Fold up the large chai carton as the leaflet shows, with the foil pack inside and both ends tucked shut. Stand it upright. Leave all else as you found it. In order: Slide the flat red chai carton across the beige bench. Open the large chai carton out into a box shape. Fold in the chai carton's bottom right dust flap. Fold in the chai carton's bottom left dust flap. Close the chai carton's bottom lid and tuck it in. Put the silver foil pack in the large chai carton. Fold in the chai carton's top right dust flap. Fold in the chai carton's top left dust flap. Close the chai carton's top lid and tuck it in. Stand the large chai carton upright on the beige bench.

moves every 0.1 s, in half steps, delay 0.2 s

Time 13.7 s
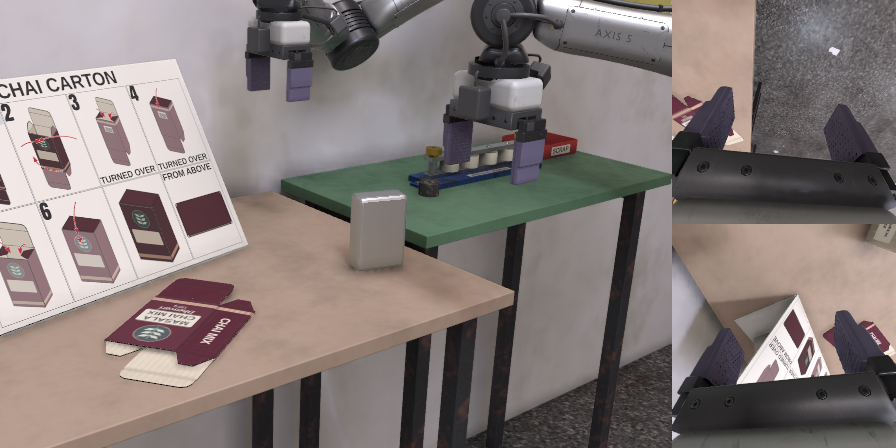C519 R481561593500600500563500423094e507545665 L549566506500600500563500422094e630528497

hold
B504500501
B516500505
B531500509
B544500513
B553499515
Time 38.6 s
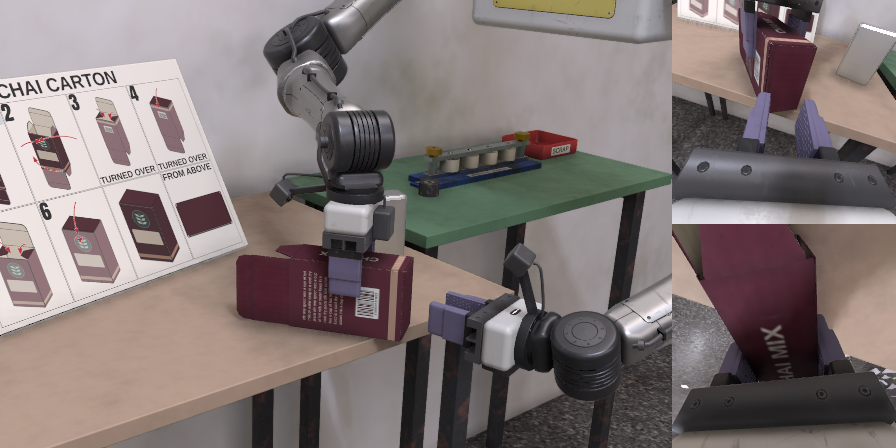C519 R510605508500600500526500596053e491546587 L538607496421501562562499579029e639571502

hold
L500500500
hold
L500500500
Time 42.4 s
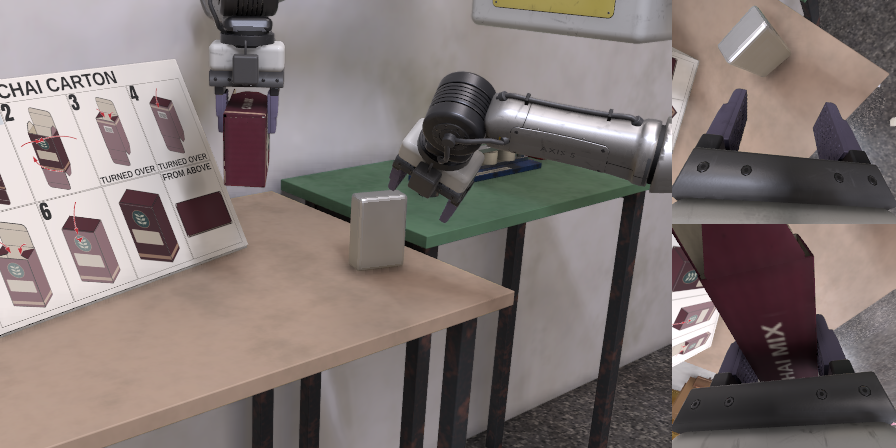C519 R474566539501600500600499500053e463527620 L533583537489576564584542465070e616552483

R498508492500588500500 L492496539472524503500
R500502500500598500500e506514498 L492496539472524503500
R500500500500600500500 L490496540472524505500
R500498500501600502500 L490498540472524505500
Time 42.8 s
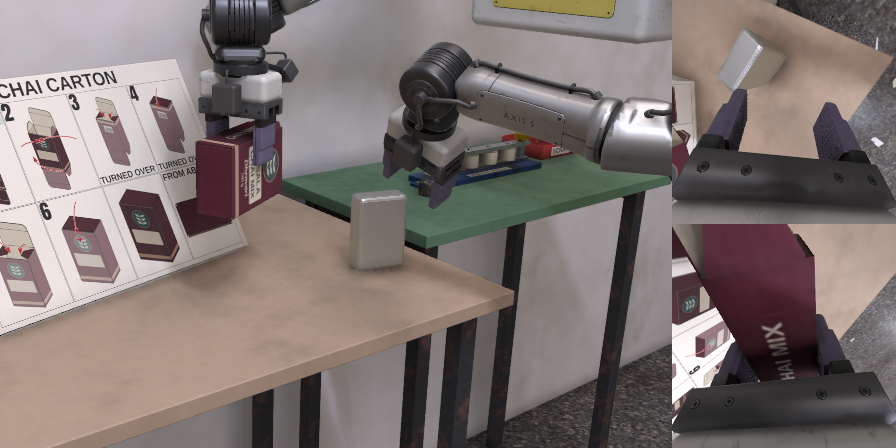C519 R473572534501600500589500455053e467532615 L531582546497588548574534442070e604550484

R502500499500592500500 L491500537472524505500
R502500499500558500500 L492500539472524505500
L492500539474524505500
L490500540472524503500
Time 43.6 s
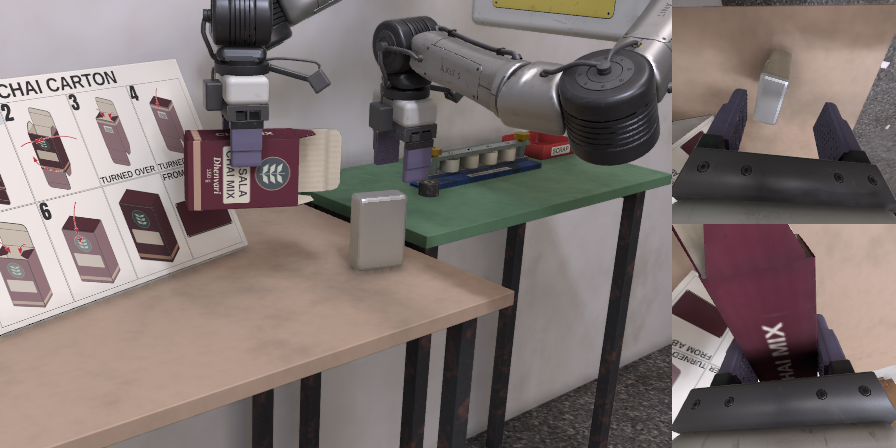C519 R473572534500600500527500404053e469536614 L527582563501600507545506411070e577543496

hold
L500500500500500500500
hold
L499504498500500500482
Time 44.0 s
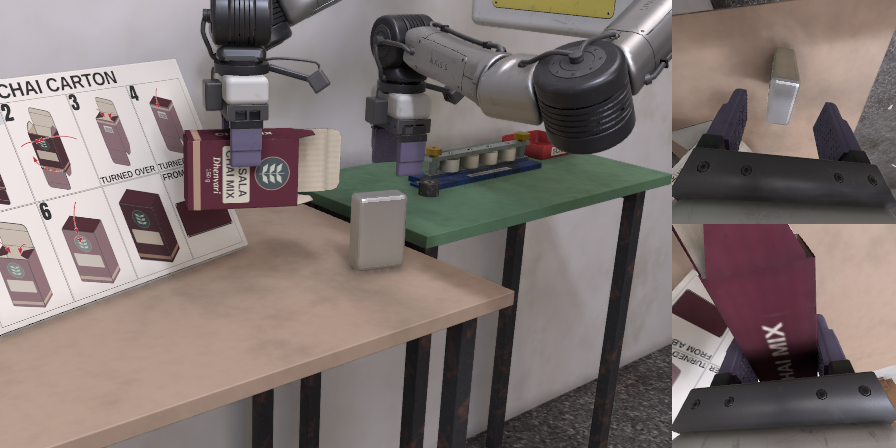C519 R473572534500600500527500404053e469536615 L526582566500600500539500408070e573542499

L491526496
L481548492
L479558491500498500500
L479558491e504514509
L484548494e502510508
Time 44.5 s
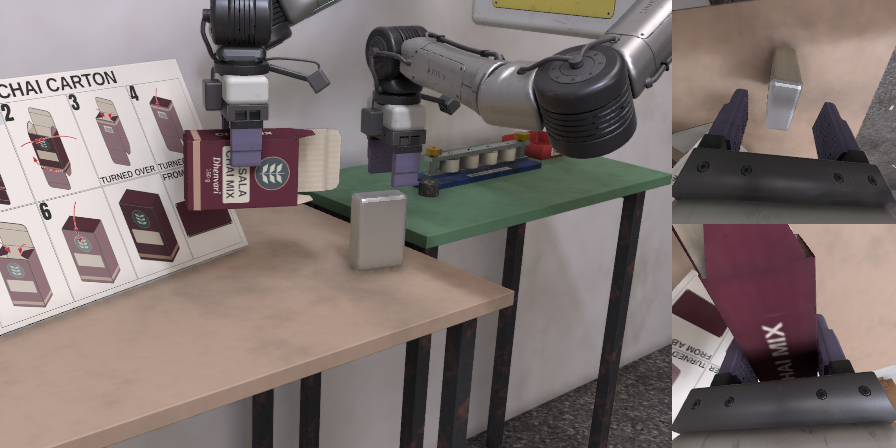C519 R473572534500600500527500404053e469536615 L524587565500600500539500408063e573544500

L488534495
L493516498
L498504499500498500500
hold
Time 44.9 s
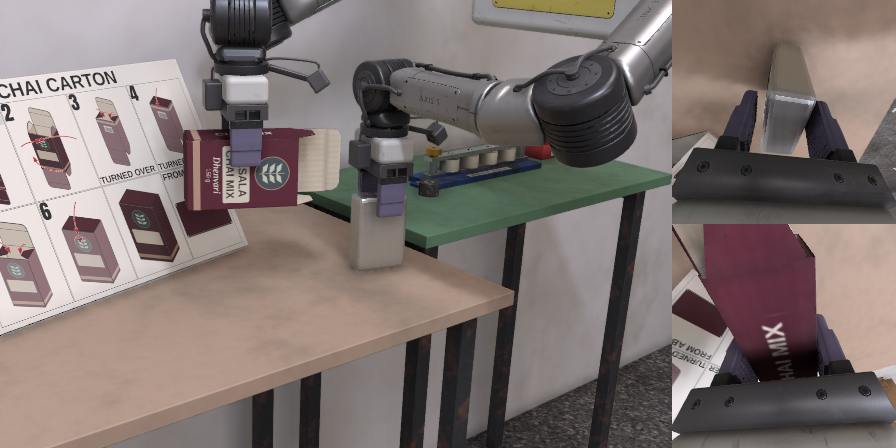C519 R473572534500600500527500404053e469536615 L521598564500600500539500408052e574546502

L500498500500500500471
hold
hold
hold
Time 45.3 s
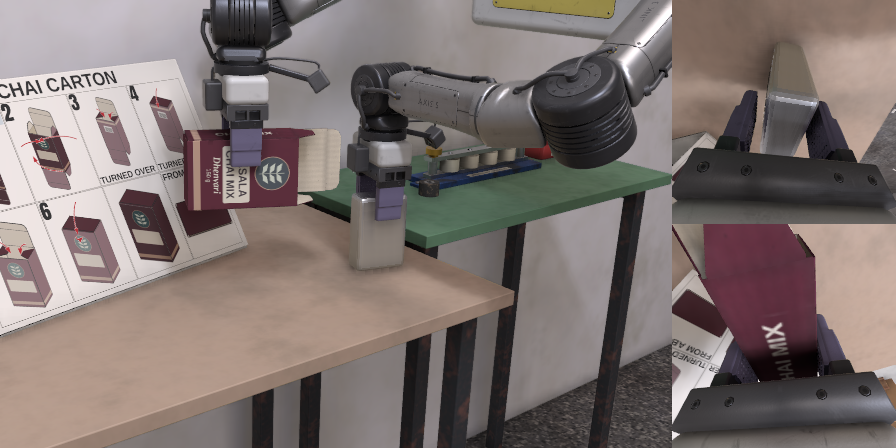C519 R473572534500600500527500404053e469536615 L520598563500600500540500408052e574547502

hold
hold
hold
hold
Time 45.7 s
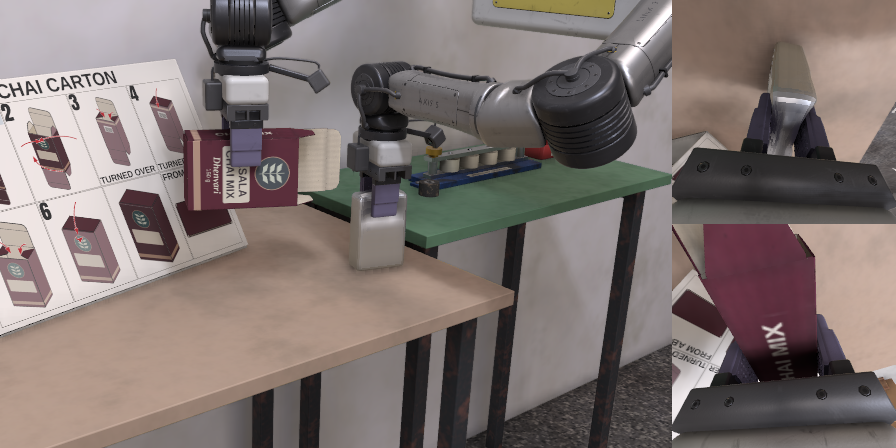C519 R473572534500600500527500404053e469536615 L520598563500600500540500408024e574547502

L508476490510486497500
L519454478519474495500
L531456459521470494500
L538468449521470493500
L543478443521468493500
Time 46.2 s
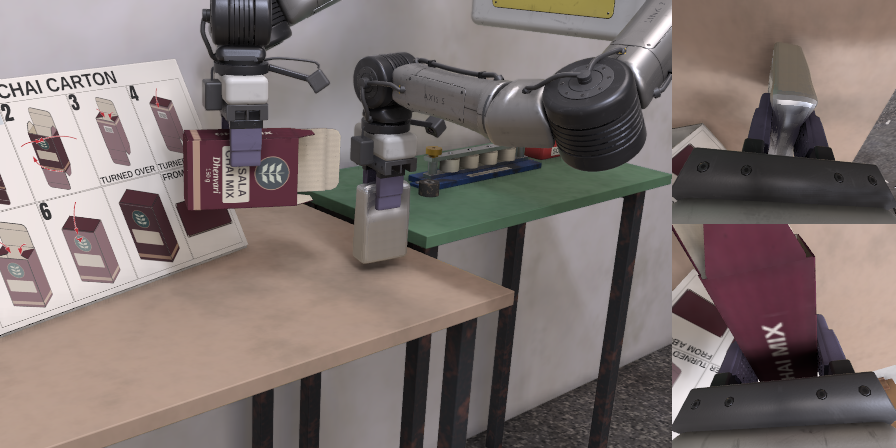C519 R473572534500600500527500404053e469536615 L522593561501600507549506413023e578547498

L546482440521468493500
L547484436521470493500e586496451
R503502497500502500500 L547484434521470494500e589492454
R522508488498512494500 L547484434521470494500e593492459
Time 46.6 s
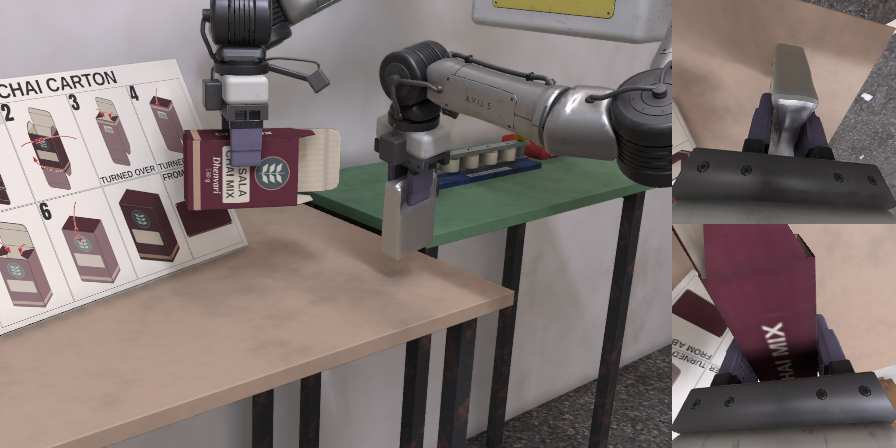C519 R473572534500600500527500404053e469536615 L531588549502597523569515429023e594548487

R542516479497522488500 L547486436521470493500e592490466
R549520475496528485500 L547486434521470493500
R549520475496528485500 L546486432521470493500
R549520475496526486500 L547484434521470494500
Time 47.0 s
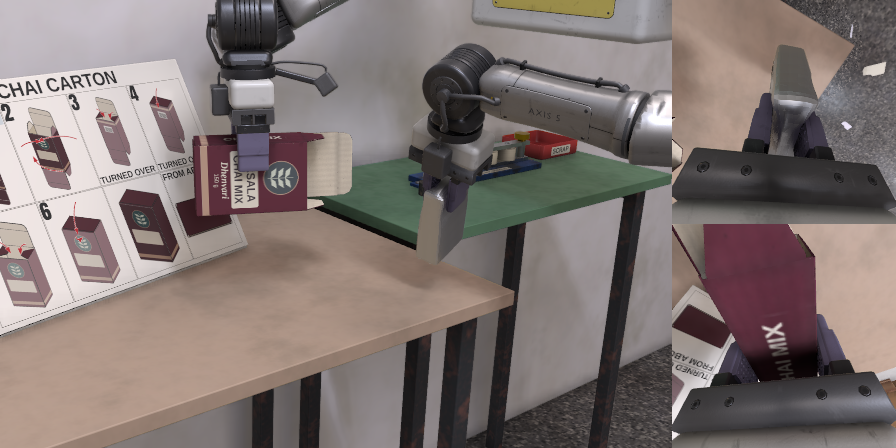C519 R477574531504600499519498402053e471539613 L542584535499592539583522449023e614546479

R549520475496526486500 L547484436521470494500
R549520475496528485500 L547484434521470493500
R547520473496528485500 L544486433521470493500
R547520473496526486500 L540484432521468494500
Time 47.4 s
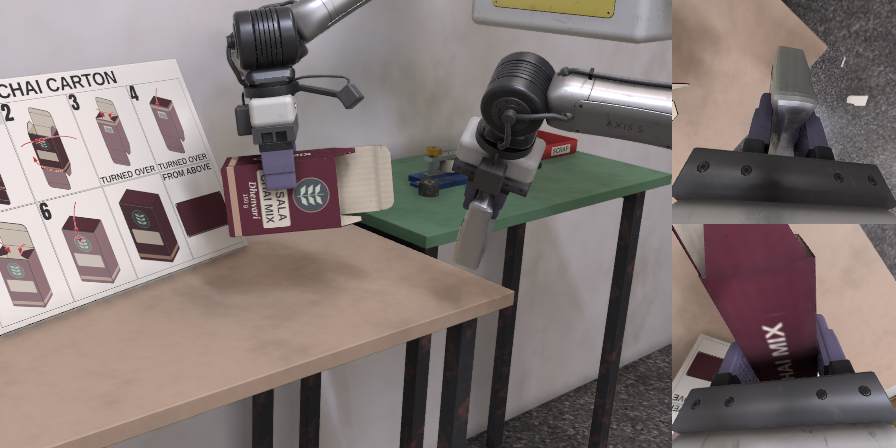C519 R488579526515599494498494400053e476545609 L552581521493585552594524474023e635542474

R549518473496526486500e524524488 L536484431521468494500
R549518473496526485500e524524490 L527484431521470493500
R547520473496526485500e527526493 L517484429521470493500
R545522474496528486500 L504482429521470494500
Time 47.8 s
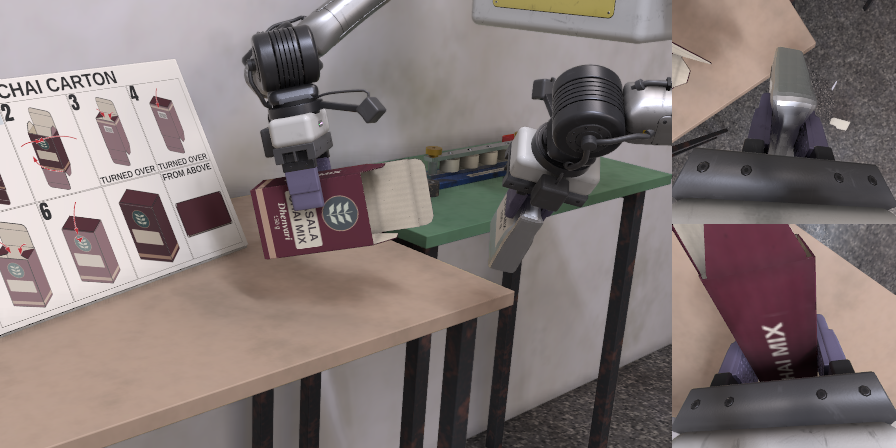C519 R499583520524596488476493403053e482551606 L562578506483576563598522501023e651536474

R543524476496528486500 L495484427521470494500
R543526476496526486500 L483484426521470494500
R541530477496526486500 L473484428521468494500
R537532476494526485500 L467488438521470493500
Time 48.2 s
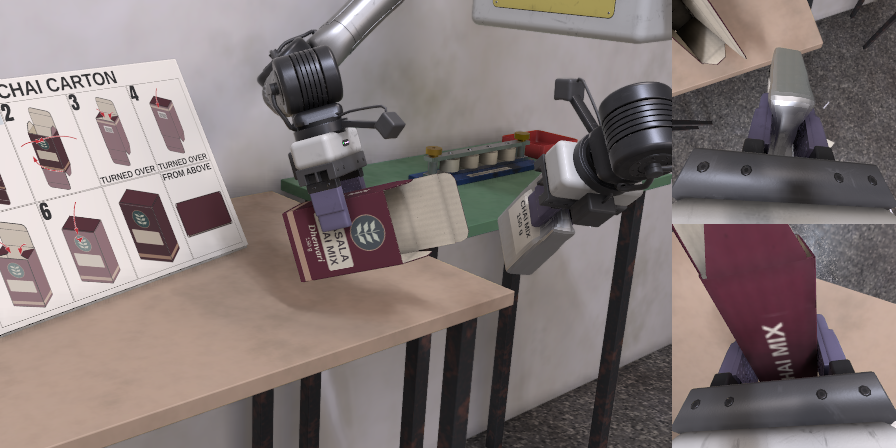C519 R509588515531593479456495410053e489557605 L564574490471566569595515526023e657533474

R534534479494526485500 L465494451521470493500
R529528484497522488500 L464500464521470494500
R520520491498516492500 L466506474519470495500
R511510493 L472512495515474496500
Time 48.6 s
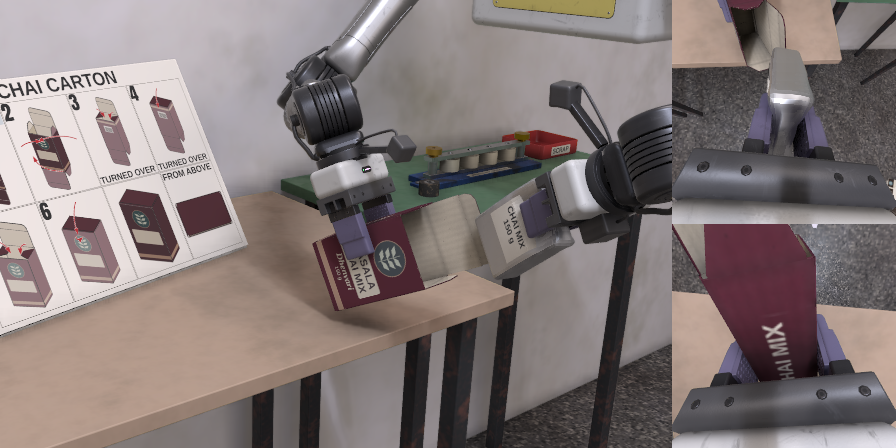C519 R518595510536588470439498421053e497564605 L557572476458557571587504549023e652534473

L480518518512482497500e499510504
L488514518508492498500
hold
hold
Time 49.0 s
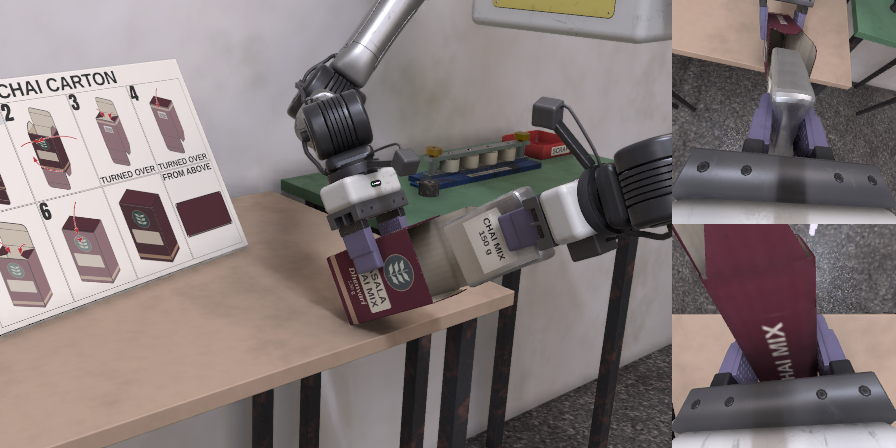C519 R521597508537587466433500426053e500566605 L551574474446550568576494564023e650537474

R500500500 L502498499
hold
L499502502
L489510515505500505500
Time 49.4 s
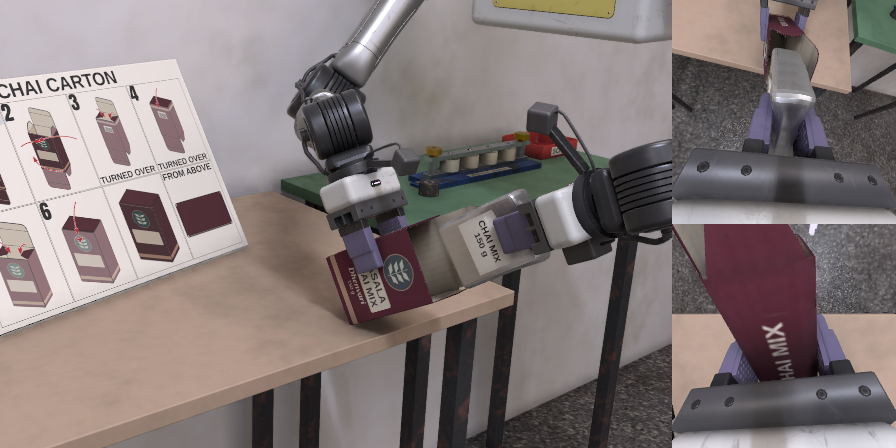C519 R521597508537587466433500426053e500566605 L551575475446549568576493565023e650537474

L479518530510502508500
L474524536
L472524536502500501500
L468526537501496502500
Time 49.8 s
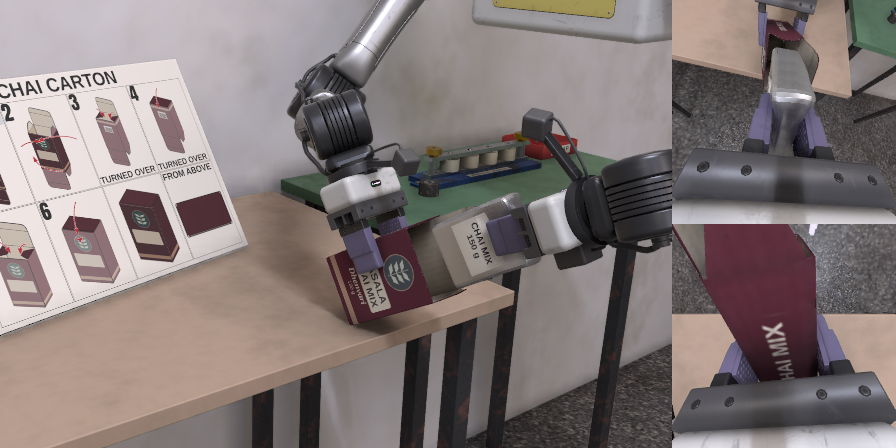C519 R521598508537587466433500426053e500566605 L548577478445545570576493564023e648540475

L467528540499492502500
L467530542497490503500
L471532539495490505500
L475528531495490505500
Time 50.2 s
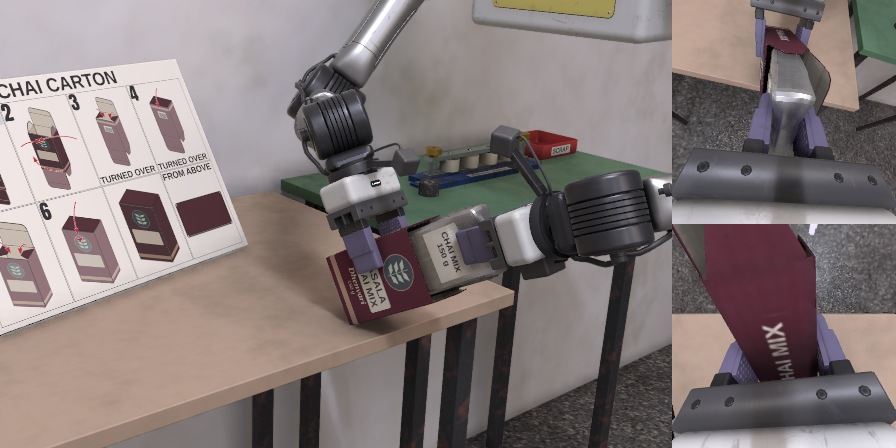C519 R521598508537587466433500426053e500566605 L542583487443544569575493566023e645546478

L480524526497492503519
L489512513
L497504503498498501500
L499500498
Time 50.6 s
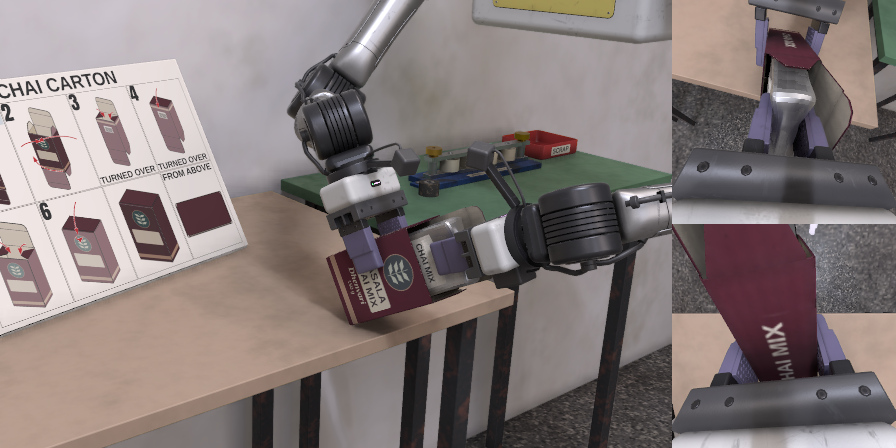C519 R521598508537587466433500426053e500566605 L536589494437544563570498571023e643550481

hold
L501500502
hold
hold
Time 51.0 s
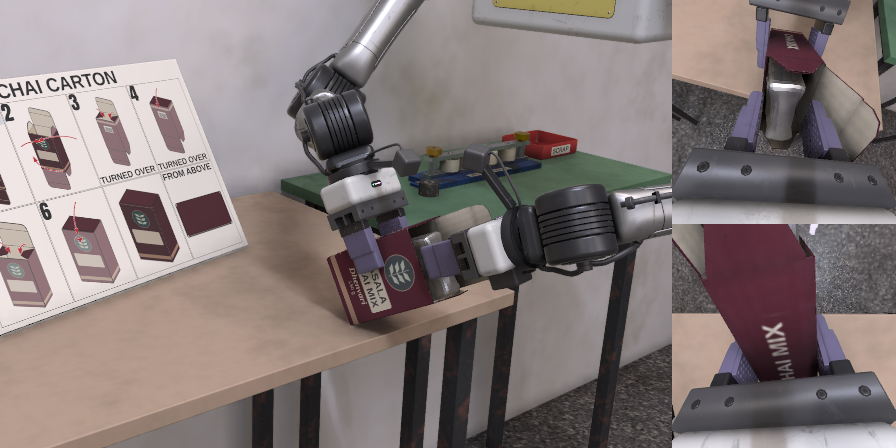C519 R521598508537587467434500425053e500566605 L535590494436545562569499572042e643550481

hold
R496498501497502497500 L514480484496506491500
R493496504494502493500 L526456473491512482500
R489496505489502488500 L515438478491516475500
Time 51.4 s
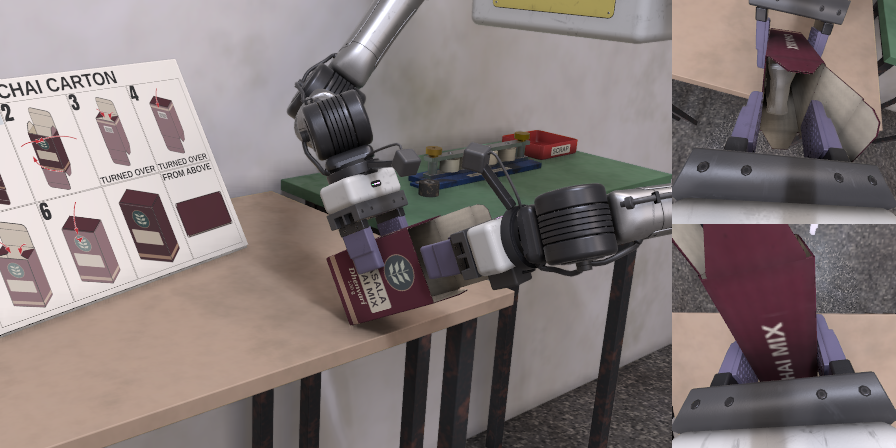C519 R521598508537587467434500425053e500566605 L535590494436545562569499572042e643550481

R490494509486502485500 L494434500495520472465e457448464
R484494517483500482500 L469438525492520471500
R482494517480500478500 L455446541490516470500
R483496515479500476500 L447456551490514470500
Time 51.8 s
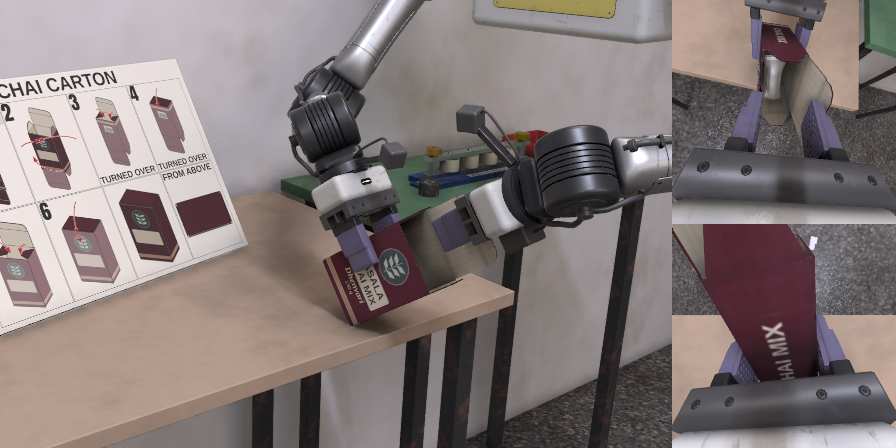C519 R519597510543581460433499426052e499568609 L538578491452558566576490564042e640540474

R482498517480500478500 L444462556490514470500
R482498517480500478500 L441472559490512470500
R482500517479500476500 L438478562489510468500
R482502517479500476500 L441488565489510468500
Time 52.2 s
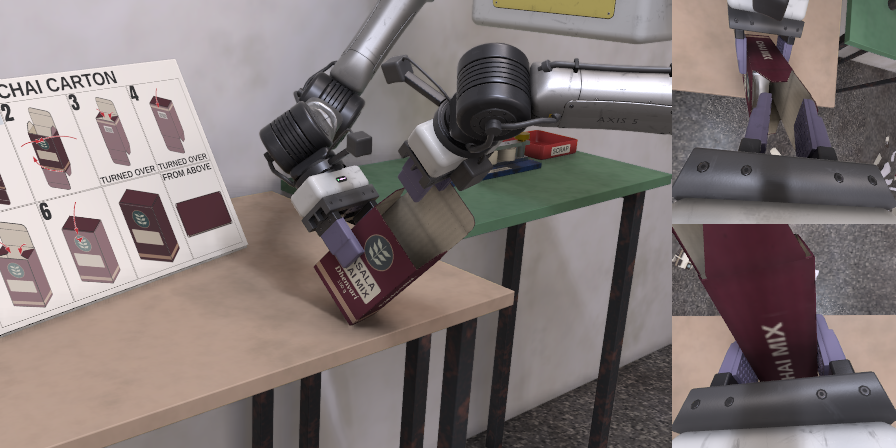C519 R515596513556566449433500426053e500572617 L527568501475571566579476556023e620533470

R482502517480500478500 L440496563489510468500
R483504515480500478500 L440504561490508470500e387476544
R485504514480500480500 L444508554490506471500
R490504509486500487500 L467506531494504483500
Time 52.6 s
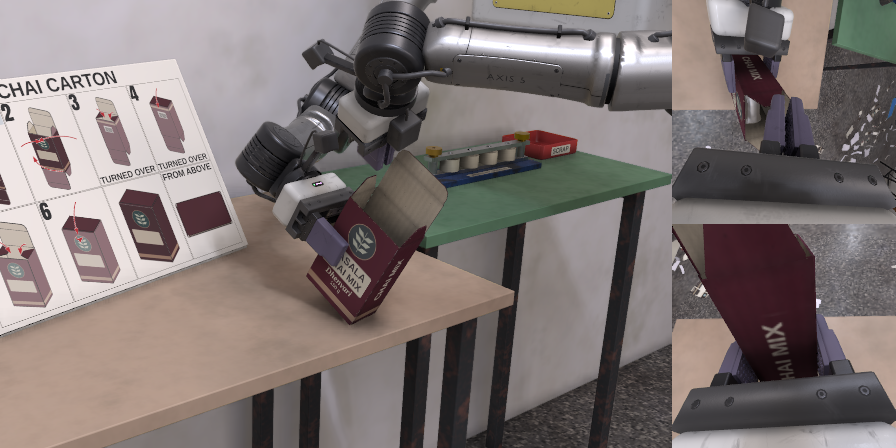C519 R511596517566547441433500426053e503575623 L513565515499579561575461553005e595528476

hold
hold
hold
hold
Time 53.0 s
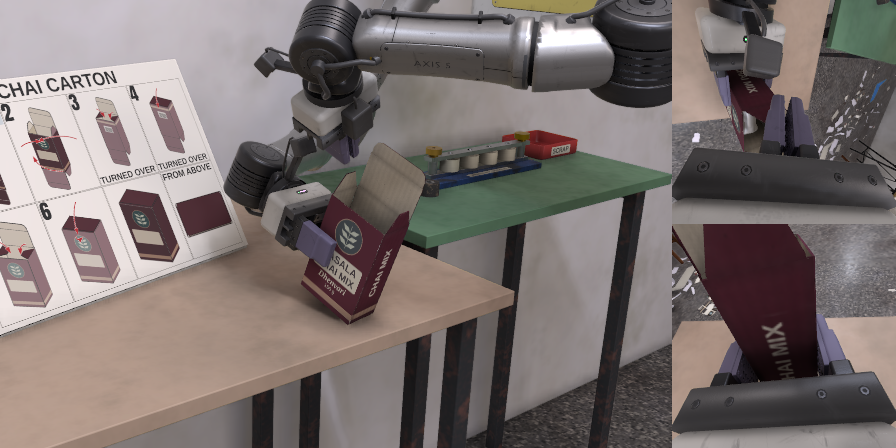C519 R508597519570534437433499426053e505576624 L506566523512581557571453552005e581525482

hold
hold
L496518501
L492534502500498500500
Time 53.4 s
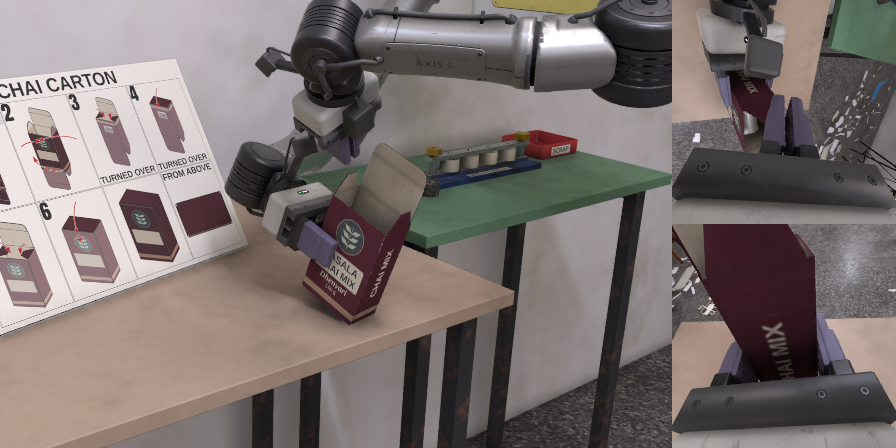C519 R509597519570534437433499426053e505576624 L506566523511581557571453552005e581525482

L501532498
L515522486
L526522475
L530528472
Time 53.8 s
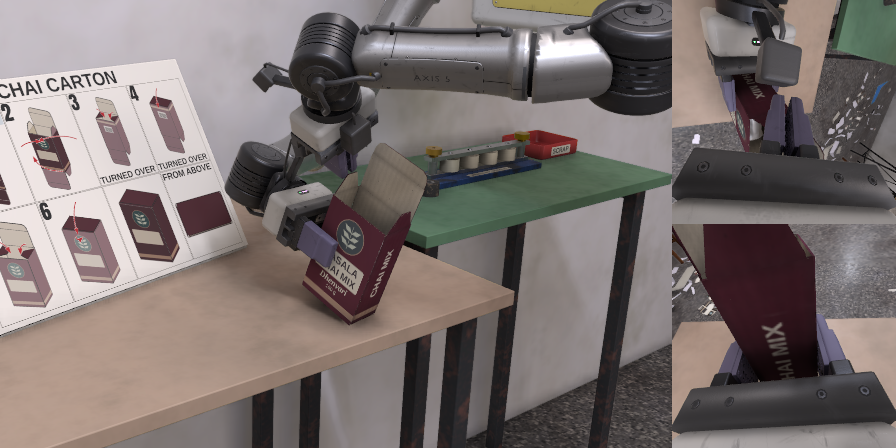C519 R509597519570534437433499426053e505576624 L505571522511581557571453553005e581528483

L528528474
L524526479
L510528491
L498532501
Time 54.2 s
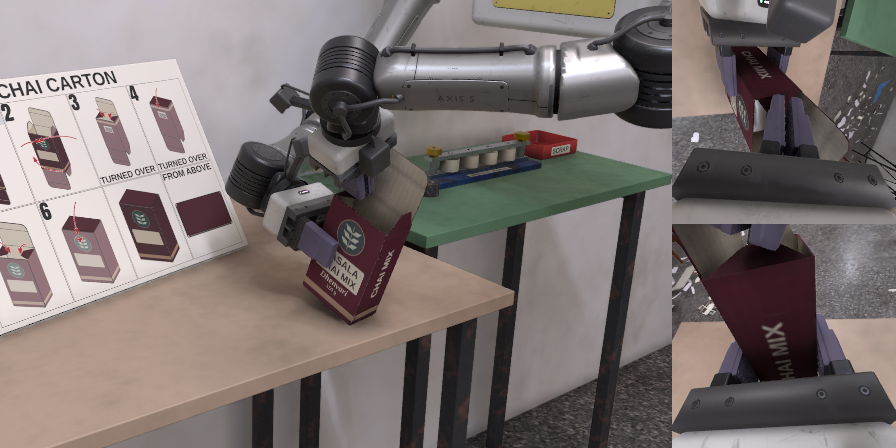C519 R509597519570534437433499426053e505576624 L511577517511581557571453553005e587531481

L495522505
L501504502
L522476480
L543454460e544470462
